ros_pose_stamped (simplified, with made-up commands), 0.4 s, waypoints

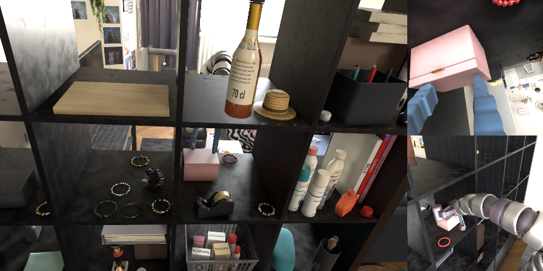R 380 385 101, 67 44 -60, -52 85 5, 69. Camera 1086 867 660, -69 -52 -51, -64 76 9
pose: {position: {x: 0.3799, y: 0.3853, z: 0.1011}, orientation: {x: -0.234, y: 0.864, z: 0.141, w: 0.423}}
gripper: {position: 0.0690}

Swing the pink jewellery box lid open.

pose: {position: {x: 0.3827, y: 0.3527, z: 0.1004}, orientation: {x: -0.230, y: 0.867, z: 0.142, w: 0.418}}
gripper: {position: 0.0694}
